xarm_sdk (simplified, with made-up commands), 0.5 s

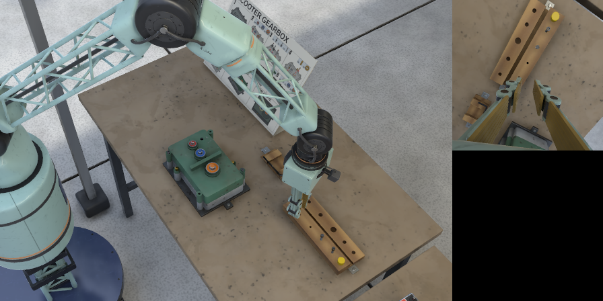R 668 -516 112, -1 2 -100, -92 -39 0, 29. Camera 6 -1146 1547, 33 50 -80, 84 -55 0
arm.set_servo_cartesian([667.8, -516.1, 112.4, 179.9, 1.2, -67.3])
arm.set_gripper_position(138)

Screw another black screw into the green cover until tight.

arm.set_servo_cartesian([689.7, -601.2, 94.1, 180.0, 0.3, -61.2])
